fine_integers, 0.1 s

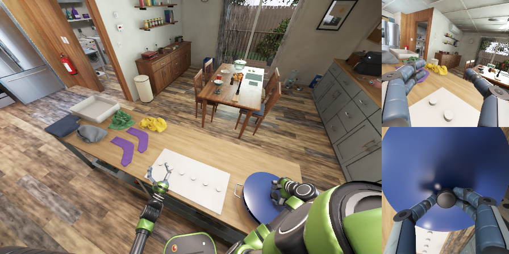R 273 -474 1098, 0 0 -100, -99 17 0, 28, tips 0 -22 145, 12 23 147, -12 22 146. L 498 145 1113, 98 15 17, 13 -99 11, 76, tips 0 47 145, 12 -46 147, -12 -47 147. Base. Camera 111 -9 1834, 70 -8 -71, -11 -99 0
27290,-47382,109796,-20265,23992,-77,2772,0,-2243,14450,1151,2263,14660,-1152,2215,14638,49757,14466,111321,-19934,-2636,-23778,7645,0,4724,14528,1151,-4588,14717,-1151,-4676,14691,0,0,0

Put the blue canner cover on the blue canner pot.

26773,-47249,109249,-20290,24010,5,1310,0,504,13177,1151,-152,13746,-1152,0,13753,49771,14456,111316,-19950,-2645,-23771,7653,0,4751,14527,1151,-4551,14717,-1152,-4646,14691,-1,-6,-3
